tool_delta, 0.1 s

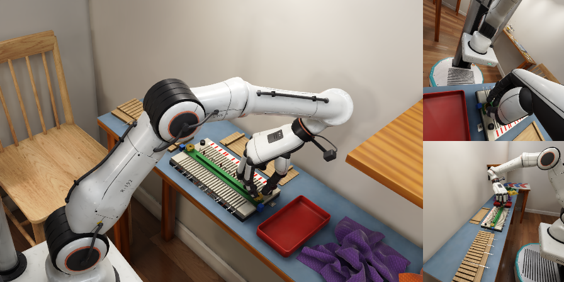R 201 865 894, -1 100 0, -100 -1 -2, 9, tips 21 52 177, 34 82 178, 9 82 178, -14 57 94, -30 56 85. Base. Camera 936, 5 62 78, 100 -8 0

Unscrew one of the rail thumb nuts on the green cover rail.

R500500500501500500499t500500500i500500500r500500500l500500500 B500500500
